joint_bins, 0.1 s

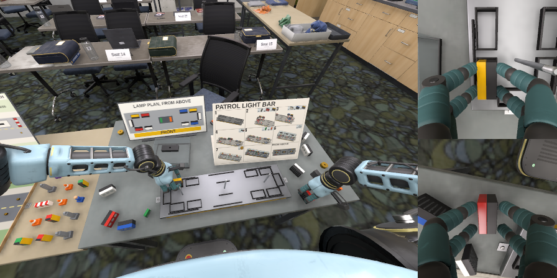R joints 9 98 -60 113 74 -41 -76, 269 -451 888, 0 0 -100, -20 98 0, 28, tips 19 -21 131, 19 23 132, -19 23 131, -19 -23 132. L joints 83 38 -122 105 -101 43 -111, 398 93 904, 0 -26 -97, -100 1 -1, 20, tips 19 17 130, 19 -19 131, -19 -19 130, -19 18 130. Torso joints 842. Base. Camera 126 -13 1534, 60 -9 -79, -15 -99 0

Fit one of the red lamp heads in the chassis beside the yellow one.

128 128 128 128 128 128 128 19 128 127 128 128 130 128 128 128 128 128 128 128 128 128 128 128 128 128 128 13 128 128 128 128 128 128 128 128 128 128 128 128 128 128 128 128
